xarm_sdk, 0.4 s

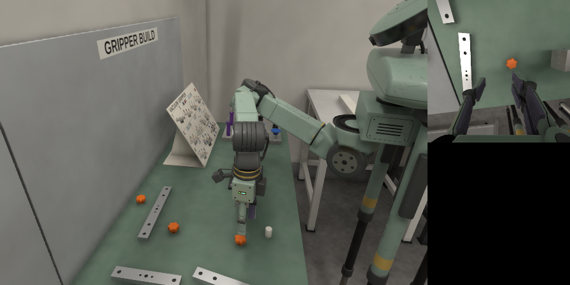R 478 274 132, 0 -1 -100, 4 -100 1, 52. Base. Camera 355 824 644, 31 -84 -45, -94 -35 -1
arm.set_servo_cartesian([477.5, 273.7, 132.0, 179.4, 0.3, 2.1])
arm.set_gripper_position(371)
base.move(0.0, 0.0, 0.0)

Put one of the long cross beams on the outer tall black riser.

arm.set_servo_cartesian([452.7, 366.8, 81.8, 180.0, 0.0, -1.4])
base.move(0.1, 0.0, 0.0)
